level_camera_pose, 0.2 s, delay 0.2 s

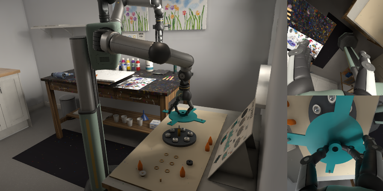R 207 542 1197, -4 100 1, -90 -4 43, 29, tips 0 -24 145, 23 78 145, 0 23 146, -23 87 141. L 124 180 1824, 0 100 0, 2 0 -100, 126, tips 0 76 145, 23 -74 147, 0 -74 147, -23 -74 147. Base. Camera 1491, -2 33 94, 100 5 0
R552635549496600501410496543029t500500500i500500500m500500500r500500500 L531545706500600500502500400126t500500500i500500500m500500500r500500500 B500500500

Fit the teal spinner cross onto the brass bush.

R544639535495600501403495525014t500513496i500501500m500481493r500501499
